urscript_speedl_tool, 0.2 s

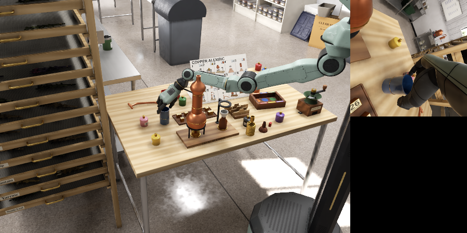R -57 1028 1638, -29 91 31, -73 0 -69, 52, tips 20 6 149, 20 102 150, 8 52 89, -13 49 80. Base. Camera 1133, 0 55 83, 100 -1 0

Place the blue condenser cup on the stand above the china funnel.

speedl(in_tool([0.008, 0.002, 0.023, 0.00, 0.00, 0.00]), a=5)
rq_move(154)
set_thumb([0.000, 0.011, 0.000])
set_index([0.000, -0.018, 0.000])
set_middle([0.000, 0.000, 0.000])
set_ring([0.000, 0.000, 0.000])
set_base([0.000, 0.000, 0.00])
